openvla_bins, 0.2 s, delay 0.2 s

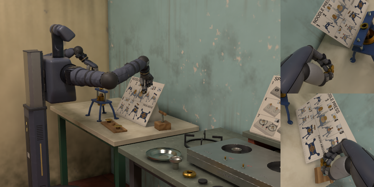R 24 -13 2578, 0 98 19, 20 -19 96, 7, tips 14 33 124, 24 55 126, 6 54 125, -10 43 56, -22 42 51. L -350 -116 3070, 1 98 19, -100 -1 9, 7, tips 14 -33 125, 24 -55 126, 6 -55 126, -10 -43 56, -22 -42 51. Base. Camera 1482, -1 -98 -19

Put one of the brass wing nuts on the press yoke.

128 128 127 128 128 128 0 128 128 128 128 128 128 128 128 128 128 128 128 128 128 128 128 128 128 128 128 128 0 128 128 128 128 128 128 128 128 128 128 128 128 128 128 128 107 128 131
